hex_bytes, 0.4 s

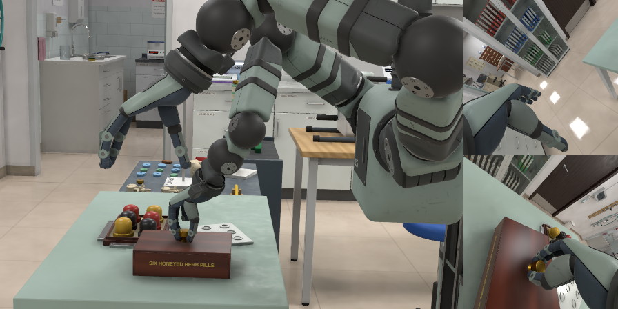R -84 417 1282, 1 100 1, -77 0 64, 13, tips 13 24 104, 20 49 105, 6 50 105, -8 34 54. L -105 173 843, 0 100 0, 100 0 -4, 81, tips 13 10 103, 18 -89 104, 3 -89 105, -11 -90 102. Base. Camera 482, 1 19 98, 100 -3 0

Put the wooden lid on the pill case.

8008077E6800800800FFF8008008008008008007F77EF7FC8008017CF800800800800800800000800800800800800800800800800800800800800800800
